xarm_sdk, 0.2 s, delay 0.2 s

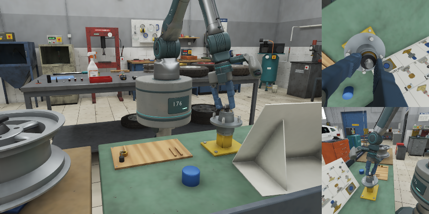R 540 -31 189, 23 12 -97, 87 43 26, 34. Base. Camera 1096 -707 418, -82 51 -27, 53 85 0
arm.set_servo_cartesian([540.1, -31.4, 189.0, 164.9, -0.1, 116.4])
arm.set_gripper_position(318)
base.move(0.0, 0.0, 0.0)

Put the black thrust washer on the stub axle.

arm.set_servo_cartesian([543.1, -30.5, 188.8, 164.9, -0.2, 115.9])
arm.set_gripper_position(460)
